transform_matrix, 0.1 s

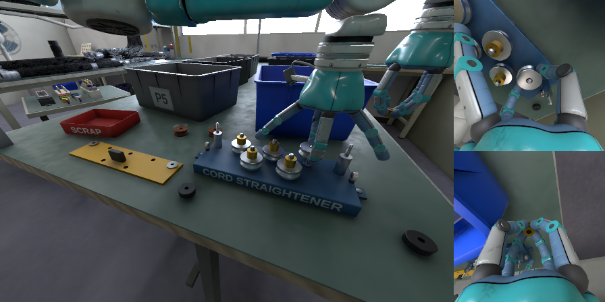R 586 -151 100, 0 1 -100, -91 -42 0, 10, tips 0 -12 122, 11 0 122, 0 12 123, -13 0 122. L 445 -14 57, -1 -1 -100, 100 -1 -1, 33, tips 0 24 122, 94 0 110, 0 -22 123, -94 0 110. Base. Head 22 32. Camera 161 33 211, 78 31 -54, 37 -93 0
right matrix: 0.423 -0.906 -0.001 0.586 -0.906 -0.423 0.010 -0.151 -0.009 -0.003 -1.000 0.100; gripper: 0.010; thumb: 0.000 -0.012 0.122; index: 0.011 0.000 0.122; middle: 0.000 0.012 0.123; ring: -0.013 0.000 0.122
left matrix: 0.007 1.000 -0.010 0.445 1.000 -0.007 -0.012 -0.014 -0.012 -0.010 -1.000 0.057; gripper: 0.033; thumb: 0.000 0.024 0.122; index: 0.094 0.000 0.110; middle: 0.000 -0.022 0.123; ring: -0.094 0.000 0.110
base: 0.000 0.000 0.000
head: 0.378 0.566

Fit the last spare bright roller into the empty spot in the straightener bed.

right matrix: 0.423 -0.906 -0.001 0.586 -0.906 -0.423 0.010 -0.151 -0.009 -0.003 -1.000 0.101; gripper: 0.000; thumb: 0.000 0.009 0.107; index: -0.017 -0.001 0.101; middle: 0.000 -0.017 0.101; ring: 0.013 -0.001 0.104
left matrix: 0.007 1.000 -0.010 0.444 1.000 -0.007 -0.012 -0.014 -0.012 -0.010 -1.000 0.045; gripper: 0.018; thumb: 0.000 0.003 0.112; middle: 0.000 0.008 0.104; ring: -0.095 0.000 0.110
